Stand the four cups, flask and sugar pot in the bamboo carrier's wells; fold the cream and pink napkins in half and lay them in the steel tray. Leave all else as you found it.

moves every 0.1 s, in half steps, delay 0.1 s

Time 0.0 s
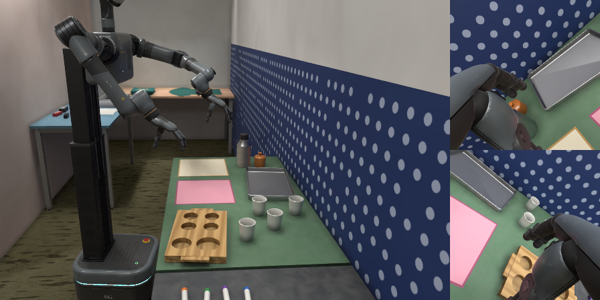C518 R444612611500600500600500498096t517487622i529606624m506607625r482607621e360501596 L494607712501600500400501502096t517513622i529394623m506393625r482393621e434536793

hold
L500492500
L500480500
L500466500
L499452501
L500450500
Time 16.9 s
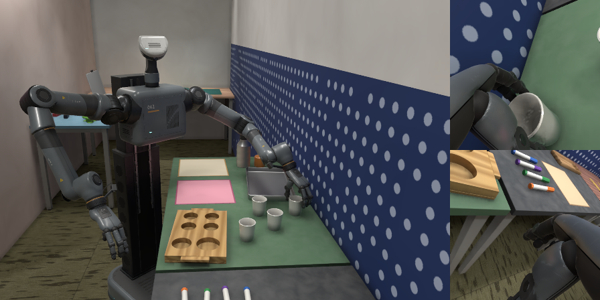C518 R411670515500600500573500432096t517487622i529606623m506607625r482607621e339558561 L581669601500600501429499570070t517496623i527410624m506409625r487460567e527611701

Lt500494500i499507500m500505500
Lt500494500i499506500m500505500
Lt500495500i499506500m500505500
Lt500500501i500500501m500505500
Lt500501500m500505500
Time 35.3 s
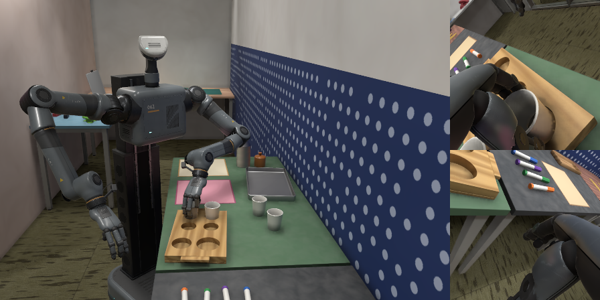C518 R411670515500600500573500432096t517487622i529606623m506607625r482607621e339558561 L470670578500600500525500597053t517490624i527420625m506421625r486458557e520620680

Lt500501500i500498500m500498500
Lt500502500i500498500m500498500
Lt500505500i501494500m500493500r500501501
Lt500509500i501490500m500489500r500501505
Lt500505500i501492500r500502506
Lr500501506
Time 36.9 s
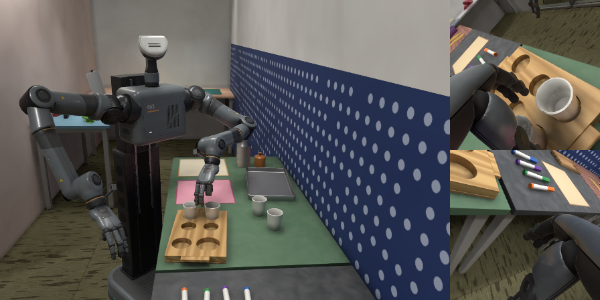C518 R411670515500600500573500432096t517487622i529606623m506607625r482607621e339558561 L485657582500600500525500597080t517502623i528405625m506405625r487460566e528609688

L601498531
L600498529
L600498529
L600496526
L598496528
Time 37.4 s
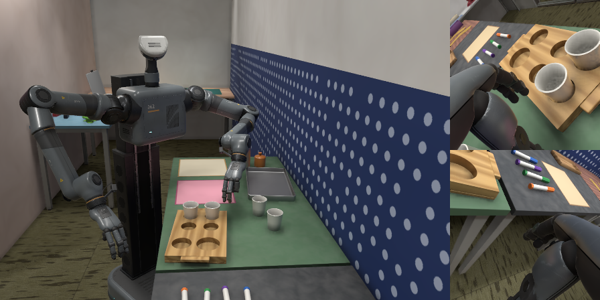C518 R411670515500600500573500432096t517487622i529606623m506607625r482607621e339558561 L513656590500600500525500597080t517502623i528405625m506405625r487460566e532598702

L595496528
L591498527
L575504523
L554510516
L531520508
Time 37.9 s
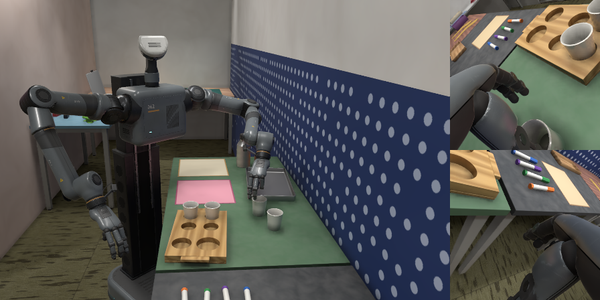C518 R411670515500600500573500432096t517487622i529606623m506607625r482607621e339558561 L537656597500600500526500597080t517502623i528405625m506405625r487460566e533591707

L514526503
L503520503
Le501496499
hold
hold
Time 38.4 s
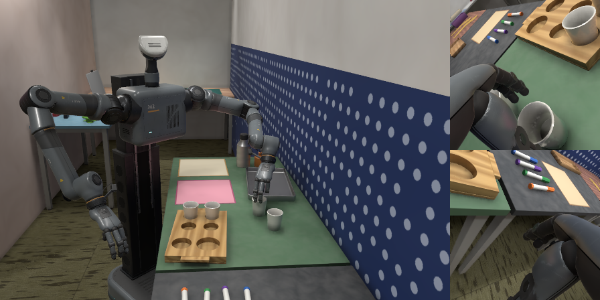C518 R411670515500600500573500432096t517487622i529606623m506607625r482607621e339558561 L542660599500600500526500597080t517502623i528405625m506405625r487460566e533592707

L499512499
L500526497
L500538497
L501544499t500497500i500501500m500502500
L500542500t500495500i500503500m500504500
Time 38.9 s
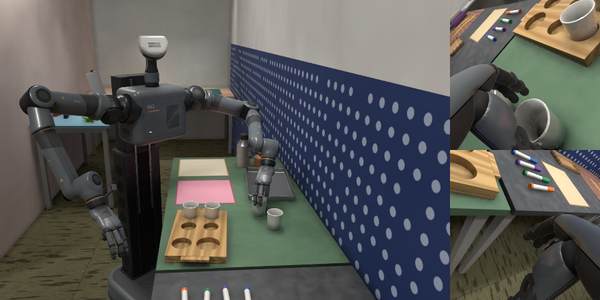C518 R411670515500600500573500432096t517487622i529606623m506607625r482607621e339558561 L542665598500600500525500597080t517502623i528405625m506405625r487460566e533594705

L500530500t500495500i500503500m500504500
L499516499t500495500i500503500m500504500
Lt500495500i500503500m500505500
Lt500495500i500503500m500505500
Lt500495500i500503500m500505500
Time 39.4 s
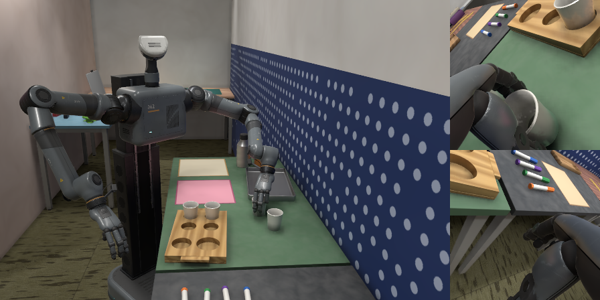C518 R411670515500600500573500432096t517487622i529606623m506607625r482607621e339558561 L541672598500600500526500597068t517495624i528409625m506411625r487460566e532598704

Lt500496500i500503500m500505500
Lt500496500i500504500m500505500
Lt500501500m500505500
Li500504500m500506500
Li500504500m500506500
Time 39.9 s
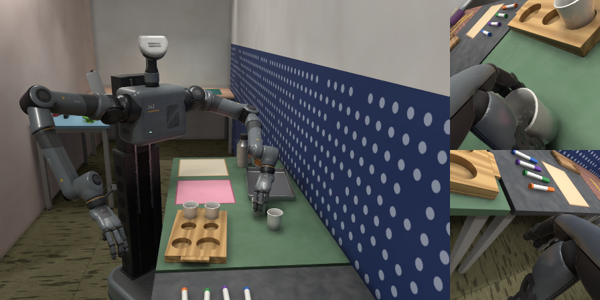C518 R411670515500600500573500432096t517487622i529606623m506607625r482607621e339558561 L542672598500600500525500597057t517490624i527414625m506418625r487460566e532598704

Li500504500m500500499
Li500504499
Li500505500
Li500501500
Lt500492500i500502500m500503500
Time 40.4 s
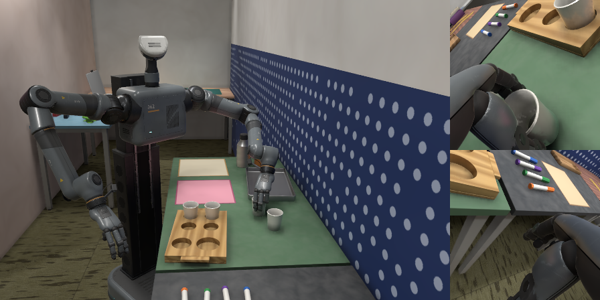C518 R411670515500600500573500432096t517487622i529606623m506607625r482607621e339558561 L542672598500600500525500597056t517492624i527420625m506420624r487460566e532598704

Lt501484499i500505499m500507499r500500497
Lt501480498i499509499m500509498
Li499510499r500500497
L500496500t501481498i499512499m500510498r500500497
L500482500r500500497
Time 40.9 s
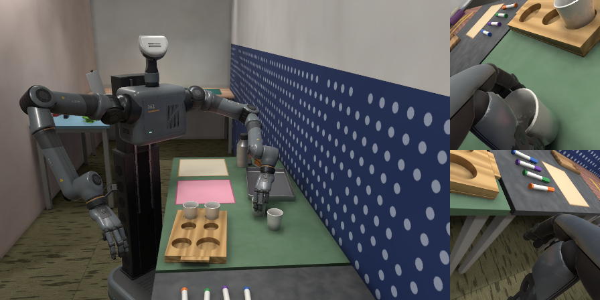C518 R411670515500600500573500432096t517487622i529606623m506607625r482607621e339558561 L542672598500600500525500597051t516489623i527420625m506422624r487460563e532598704

L500466500t502481498r500500497
L493444496500498500500
L484428490500494500500r500499497
L464426479500484500500
L443440470500476500500
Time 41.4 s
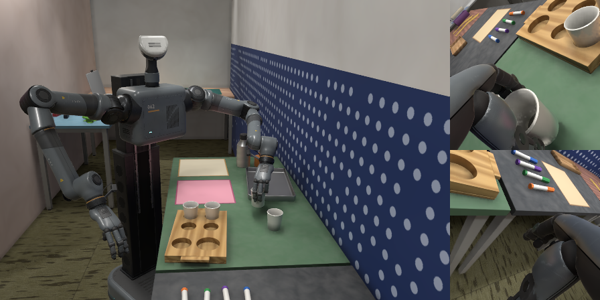C518 R411670515500600500573500432096t517487622i529606623m506607625r482607621e339558561 L539659596500600500522500598051t516489624i527421625m506423624r487459558e533593706

L426458459500470500500r500499499
L418474452500466500500
L414480451500464500500e496538455
L413480449500462500500e493542444
L413480449500462500500e489544431
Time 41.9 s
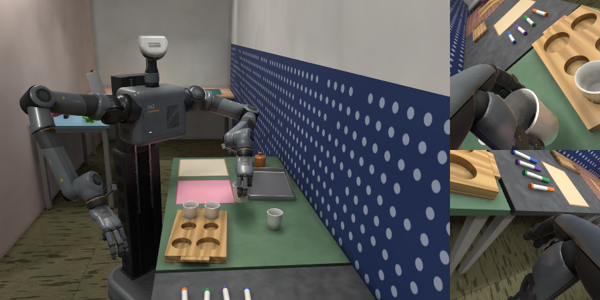C518 R411670515500600500573500432096t517487622i529606623m506607625r482607621e339558561 L518649585501600500491500600051t516489624i527421625m506423624r487458557e533598700

L413482452499464501500
L413482452500464500500
L414482451500464500500
L414482451500464500500
L416482452500464500500
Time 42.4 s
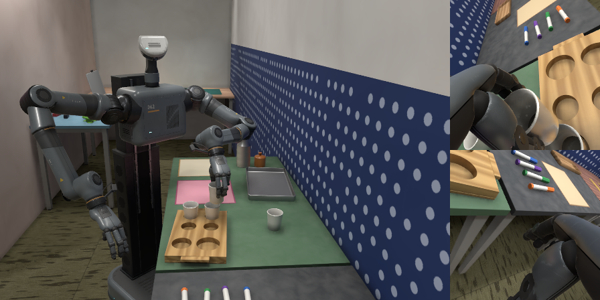C518 R411670515500600500573500432096t517487622i529606623m506607625r482607621e339558561 L495645571500600500458500591051t516489624i527421625m506423624r487458557e527609677

L417490453500464500500e447510399
L420500456500468500500e443506409
L436514466500474500500e448510433
L454530475500480500500
L471542484499488499500
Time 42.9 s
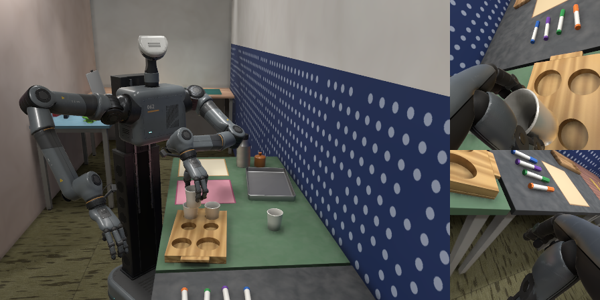C518 R411670515500600500573500432096t517487622i529606623m506607625r482607621e339558561 L474645560500600500433500574051t516489624i527421625m506423624r487458557e512613652

L481548490500494500500
L490550496499496501500
L496550499
L497546500500500500500
L500536500
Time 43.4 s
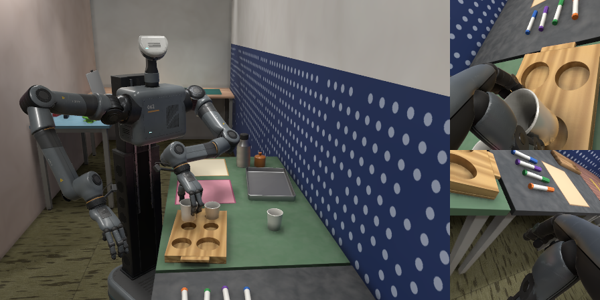C518 R411670515500600500573500432096t517487622i529606623m506607625r482607621e339558561 L471659558500600500429500570051t516489624i527421625m506423624r487458557e506617650

L501520501
hold
hold
hold
L500500500
L500504503e504496499
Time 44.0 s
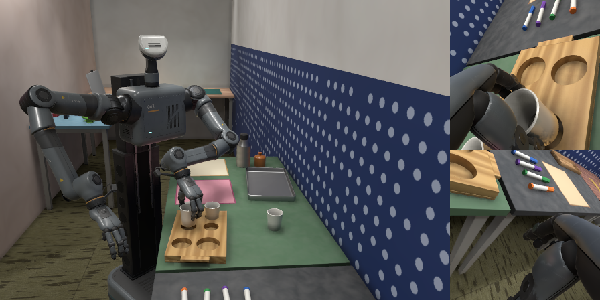C518 R411670515500600500573500432096t517487622i529606623m506607625r482607621e339558561 L471662558500600500429500571051t516489624i527421625m506423624r487458557e505619650

L500506503
L501508501
L501510501
L499510501
L499510501
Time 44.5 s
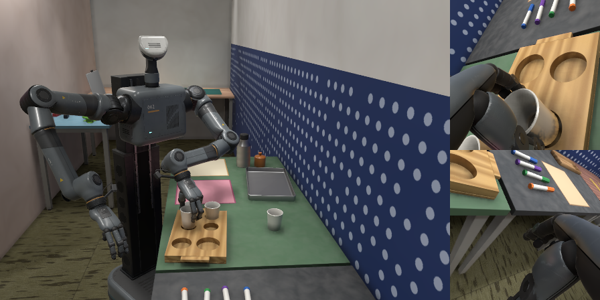C518 R411670515500600500573500432096t517487622i529606623m506607625r482607621e339558561 L471665558500600500429500571051t516489624i527421625m506423624r487458557e506619651

L500510500
L500508500
L500508500
L500510500
L500512500
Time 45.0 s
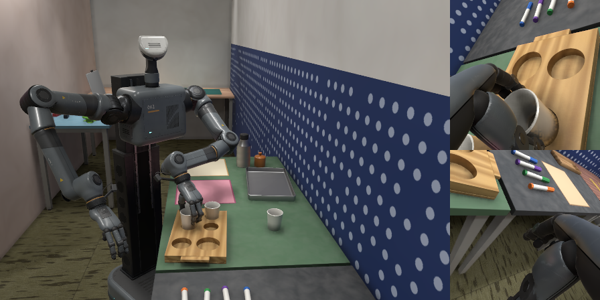C518 R411670515500600500573500432096t517487622i529606623m506607625r482607621e339558561 L471668558500600500429500571051t516489624i527421625m506423624r487458557e505620651

L499510501
L499510501
L501508501
Lt503480498m500508499r500499499
hold
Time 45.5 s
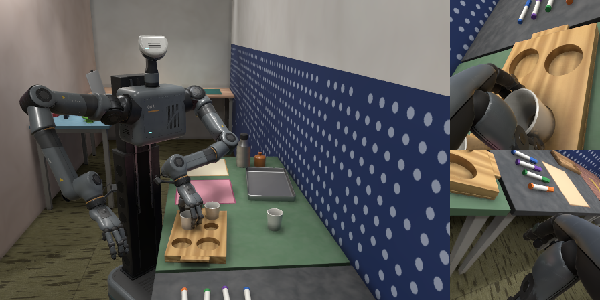C518 R411670515500600500573500432096t517487622i529606623m506607625r482607621e339558561 L471670558500600500429500571051t516489624i526421625m506423624r487458557e505621651

hold
L500498500t501490499i500505499m500504499
Lt499500500i500501500m500500499r500501501
Lt499501500i500499500m500499500
Lt499501500i500498500m500498500
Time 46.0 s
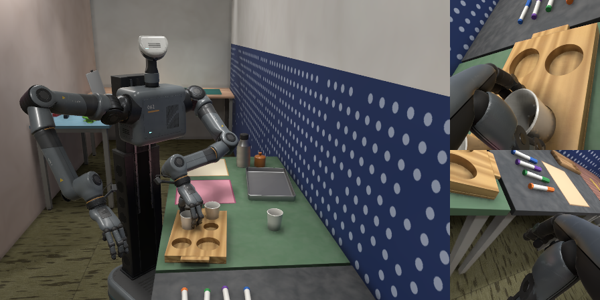C518 R411670515500600500573500432096t517487622i529606623m506607625r482607621e339558561 L471670558500600500429500571054t517491624i527420625m506422624r486458557e505621651

Lt500501500i500498500m500498500
Lt500502500i500497500m500497500
Lt500507500i501492500m500490500r500501503
Lt500507500i501491500m500489500r500501505
Lt500504500r500502506
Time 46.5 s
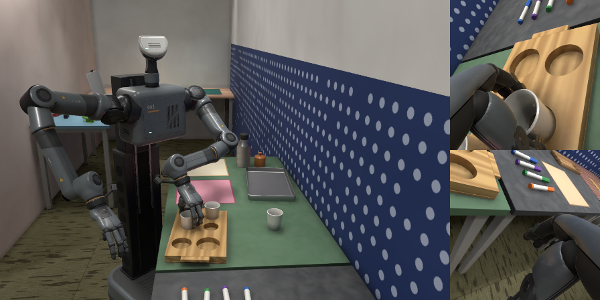C518 R411670515500600500573500432096t517487622i529606623m506607625r482607621e339558561 L471670558500600500429500571066t516496624i527413625m506414625r487459559e505621651

Lr500501506
L500496500
L500482500r500500503
L503466500
L513452504e517482500
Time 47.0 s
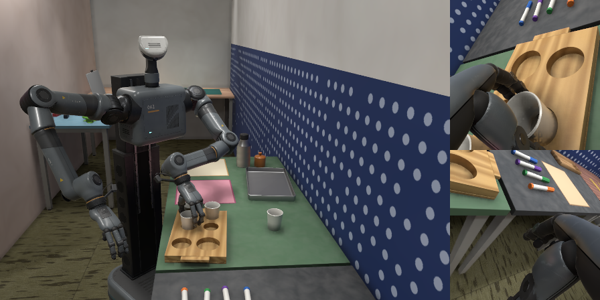C518 R411670515500600500573500432096t517487622i529606623m506607625r482607621e339558561 L471667558500600500429500571073t516498624i528409625m506409624r487460566e505620651

L528446505t500503500i500496500m500496500
L554456507
L578472511
L594484512
L601492514e545482546
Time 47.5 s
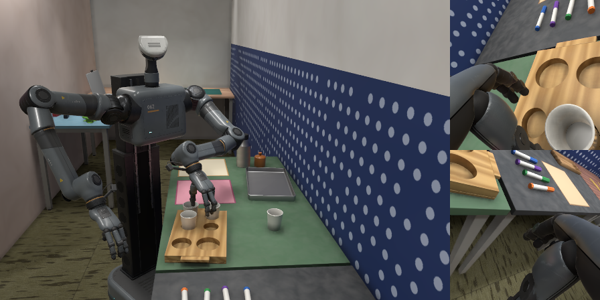C518 R411670515500600500573500432096t517487622i529606623m506607625r482607621e339558561 L484657560500600500429500571080t516501624i528405625m506405624r487460567e512616655

L605494515e542478546
L605492515e538480545
L604492514e532480542
L604494514e528480541
L605494515e525478538
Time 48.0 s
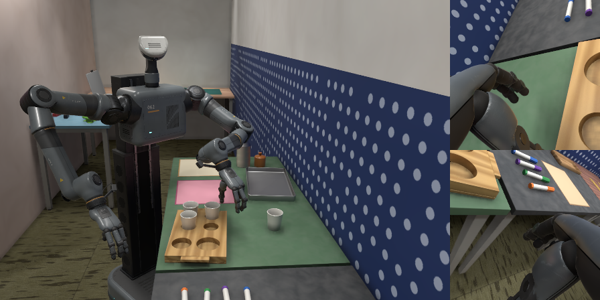C518 R411670515500600500573500432096t517487622i529606623m506607625r482607621e339558561 L513654564500600500429500571080t516501624i528405625m506405624r487460567e523611667

L602494515e520480534
L604492514e519480529
L602494515e516480524
L598494514e515480520
L589498511
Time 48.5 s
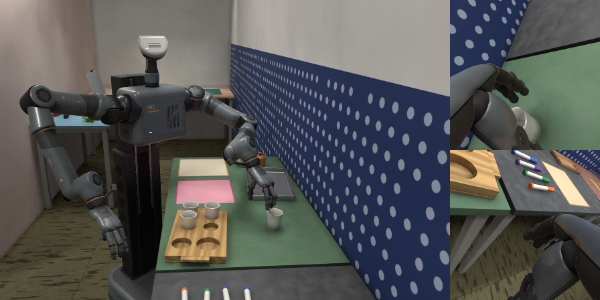C518 R411670515500600500573500432096t517487622i529606623m506607625r482607621e339558561 L541653568500600500429500571080t516501624i528405625m506405624r487460567e529605676

L567514509
L544532506
L521540504
L507532501
L500518500
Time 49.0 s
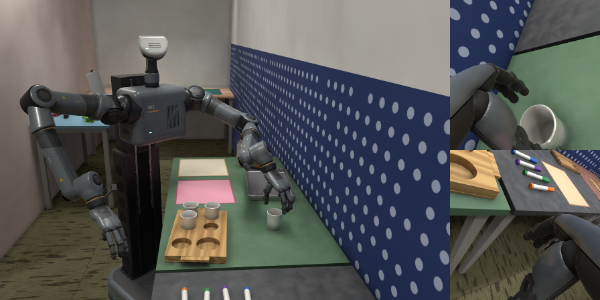C518 R411670515500600500573500432096t517487622i529606623m506607625r482607621e339558561 L555659569500600500429500571080t516501624i528405625m506405624r487460567e529605678

hold
L499500501
hold
L500502500
L500512500
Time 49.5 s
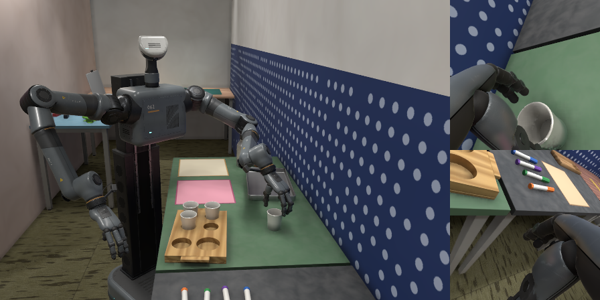C518 R411670515500600500573500432096t517487622i529606623m506607625r482607621e339558561 L554660569500600500429500571080t516501624i528405625m506405624r487460567e529606678

L500524500
L500536500
L500542500t500497500i500503500m500504500
L501538501t500495500i500505500m500505500
L501528501m500505500
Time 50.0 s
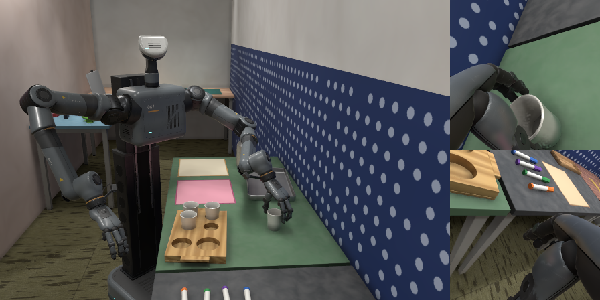C518 R411670515500600500573500432096t517487622i529606623m506607625r482607621e339558561 L555669569500600500429500571076t516500624i528407625m506407624r487460567e527609677

L500514500t500496500i500505500m500505500
L500504500t500496500i500505500m500505500
Lt500496500i500505500m500505500
Lt500496500i500505500m500505500
Lt500496500i500505500m500505500
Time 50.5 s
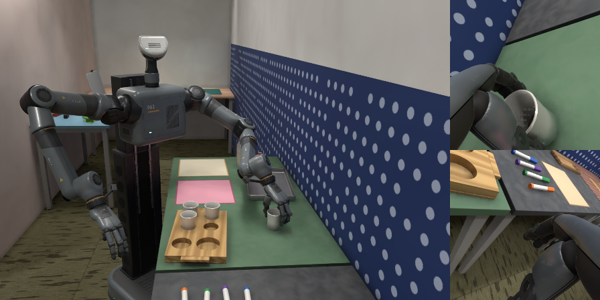C518 R411670515500600500573500432096t517487622i529606623m506607625r482607621e339558561 L555672569500600500429500571062t517493624i527414625m506415624r487460567e526610676

Lt500496500i500505500m500505500
Lt500496500i500505500m500505500
Lt500501500i500501500m500505500
Lt500495500i500502500m500501500
Lt501487499i500505499m500503499r500500497
L500496500t501479498i499508499m500506498
L500484500m500508498r500500497
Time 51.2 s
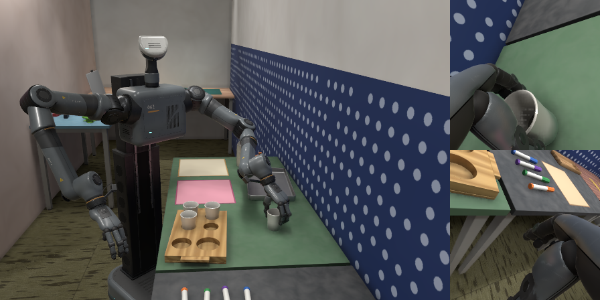C518 R411670515500600500573500432096t517487622i529606623m506607625r482607621e339558561 L555672569500600500429500571054t517490624i527420625m506420625r487460566e526610676

L496468499t501481498i499511499m500510498r500500497e510482504
L483458497r500500497
L465458494t502481498r500500497
L440468490r500500497
L419482486
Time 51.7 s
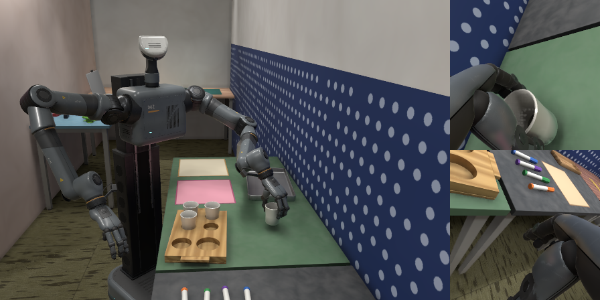C518 R411670515500600500573500432096t517487622i529606623m506607625r482607621e339558561 L551664569500600500429500571052t516489624i527420625m506421624r487460561e528607677

L405490483r500499498
L399490481e485512475
L399490481e485510469
L399490481r500499499e482512466
L399490481e478514462
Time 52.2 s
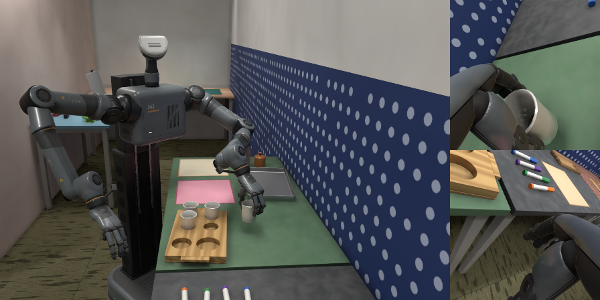C518 R411670515500600500573500432096t517487622i529606623m506607625r482607621e339558561 L526660564501600500429500570052t516489624i527420625m506421624r487459558e525610672

L401488482e475514459
L403490482r500499499e472512459
L412492485e472510459
L429500487
L450508491
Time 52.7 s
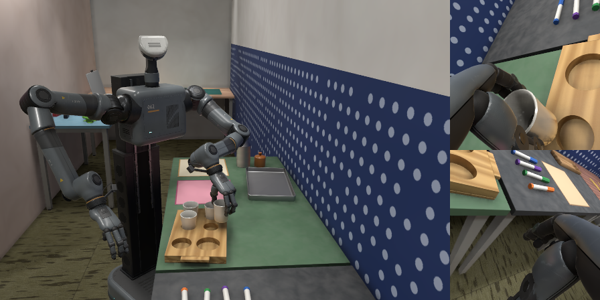C518 R411670515500600500573500432096t517487622i529606623m506607625r482607621e339558561 L500658559501600500429500571052t516489624i527420625m506421624r486458557e518614661

L472518495
L489524497
L497516500
hold
hold
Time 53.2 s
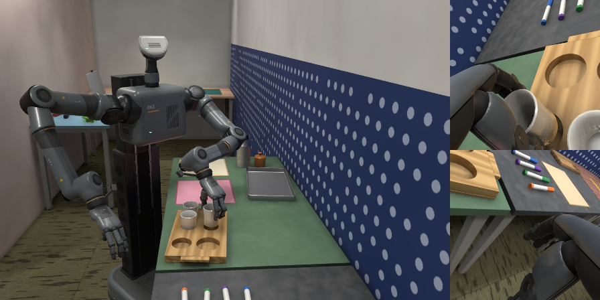C518 R411670515500600500573500432096t517487622i529606623m506607625r482607621e339558561 L492662558500600500429500571052t516489624i527420625m506421624r486457557e514617658

hold
L499502501
L499506504
L500510503
L501510501
L500508500
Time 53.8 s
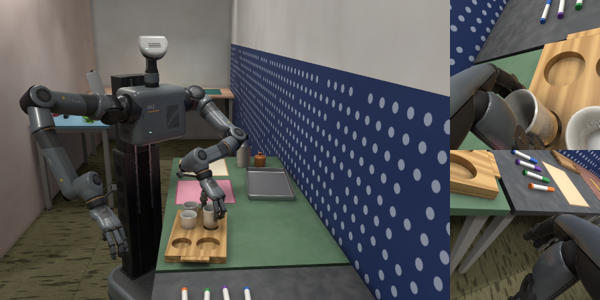C518 R411670515500600500573500432096t517487622i529606623m506607625r482607621e339558561 L492663558500600500429500571052t516489624i527420625m506421624r486457557e514617659

L500508500
L500510500
L499510501
L499510501
L500510500
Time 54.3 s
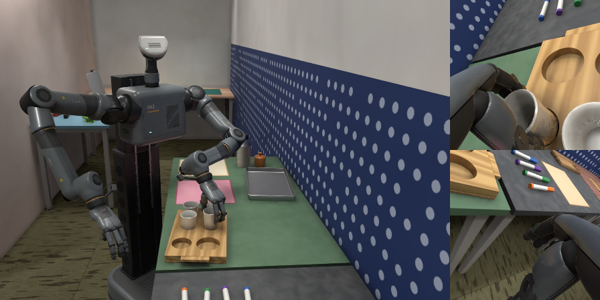C518 R411670515500600500573500432096t517487622i529606623m506607625r482607621e339558561 L492666558500600500429500571052t516489624i527420625m506421624r486457557e513618659

L500510500
L500510500
L499510501
L499510501
L500506500
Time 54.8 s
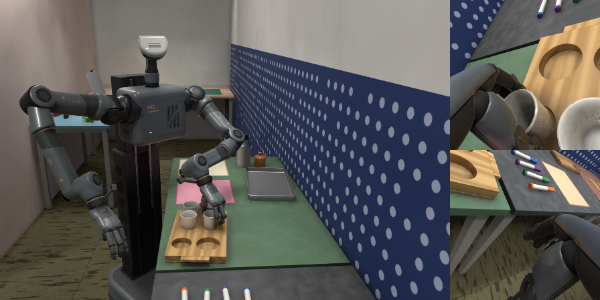C518 R411670515500600500573500432096t517487622i529606623m506607625r482607621e339558561 L492669558500600500429500571052t516489624i527420625m506421624r486457557e512619659

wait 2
Lt501486499i499507500m500507499
Lt500496500i500502500m500502500
Lt500501500i500499500m500499500
Lt500501500i500499500m500499500
Lt500502500i500498500m500498500
Lt500502500i500498500m500498500
Lt500506500i501494500m500493500r500501502
Lt500507500i501491500m500490500r500501505
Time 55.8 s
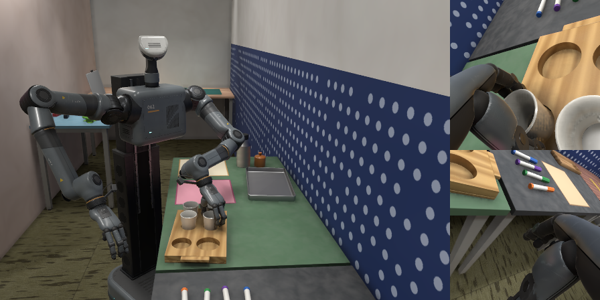C518 R411670515500600500573500432096t517487622i529606623m506607625r482607621e339558561 L492670558500600500429500571059t516492624i527417625m506418625r486457557e512619659

Lr500502506
Lt501502500r500502506
R501498499 L500498500r500501505
R505494491500502500500 L500486500e506490497
R512488481500504500500 L500472500e508488497
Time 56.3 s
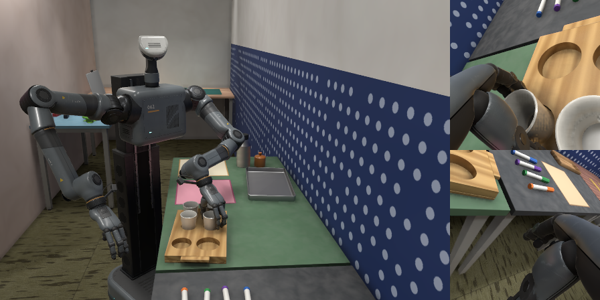C518 R411670515500600500573500432096t517487622i529606623m506607625r482607621e339558561 L492670558500600500429500571073t517498624i528409625m506408625r487460565e512619659

R522480466499506499500 L500456500r500500501e511486497
R530474454499510499500 L503444503e514482497
R537466441500512500500 L511444508500504500500
R543462436500514503500 L522454518500508500500
R545460433499516501500 L537468528500512500500
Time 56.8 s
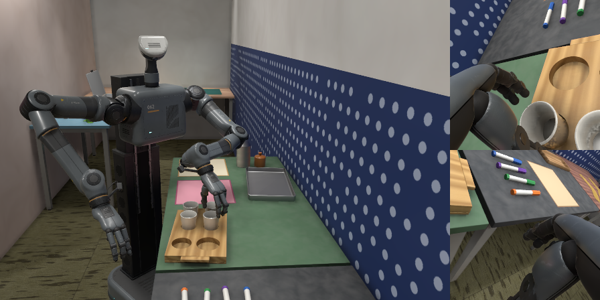C518 R418663502501600500567500425096t517487622i529606623m506607625r482607621e339562559 L493657560500600500431501572073t517498624i528409625m506408625r487460566e516615659

R544460431500516500500 L546482536500516500500
R541462437500512500500 L542490532500514500500
R536468446499510501500 L529496522501510501500
R526476458499510501500 L514498511
R516484471 L504498504500502500500
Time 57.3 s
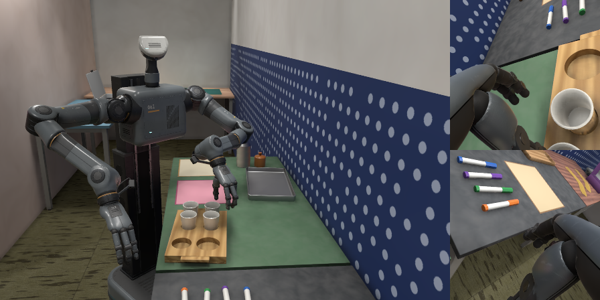C518 R429653486500600500557501418096t517487622i529606623m506607625r482607621e343574554 L503653567500600500439500579073t517498624i528409625m506408625r487460566e523612670

R508490486499504499500
L500500500
R500498500
hold
hold
B500500505
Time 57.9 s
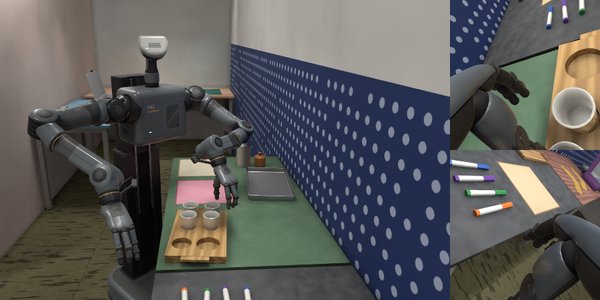C518 R431651483500600500555500416096t517487622i529606623m506607625r482607621e345577552 L503653567500600500439500580073t517498624i528409625m506408625r487460566e523612671

B500500515
B500500528
R504500501 L503500503 B500500540
R506500503 B500500550
L503500503 B500500558
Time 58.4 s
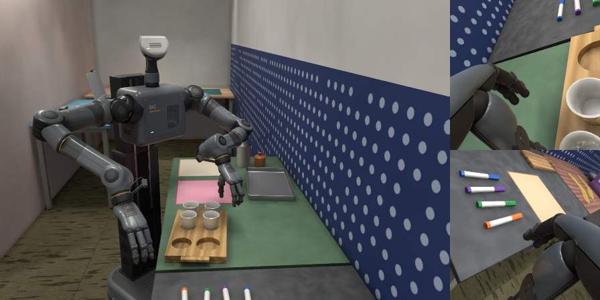C518 R443652485500600500561500421096t517487622i529606623m506607625r482607621e354577548 L510653574500600500434500575073t517498624i528409625m506408625r487460566e523612679

R501498501 B500500565
R501498501500498500500 B500500571
L500500503 B500500575
B500500577
R501500501 B500500578
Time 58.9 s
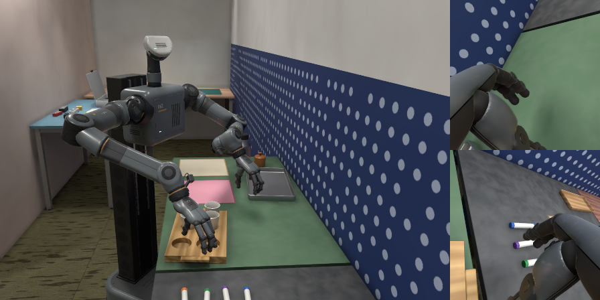C518 R488651499500600500579500439096t517487622i529606623m506607625r482607621e385577537 L530653602500600500417500556073t517498624i528409625m506408625r487460566e516612707

B500500578
B500500576
B500500571
B500500564
B500500556
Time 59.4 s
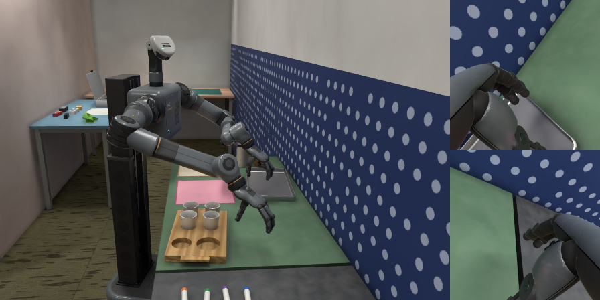C518 R532652528500600500593500464096t517487622i529606623m506607625r482607621e423577535 L544653638500600500405500531073t517498624i528409625m506408625r487460566e500612735

R497498497 B500500547
L500500497 B500500537
R497500497 B500500527
L499498496 B500500515
R497500497500502500500
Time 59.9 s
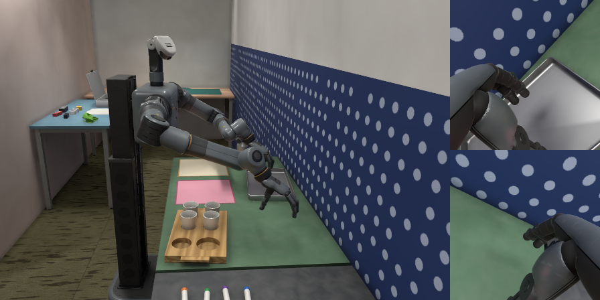C518 R553651550500600500598500480096t517487622i529606623m506607625r482607621e444577539 L546653661500600500401500514073t517498624i528409625m506408625r487460566e487612749

hold
L499500499
hold
hold
L502500510500506500500t500502500i500498500m500498500
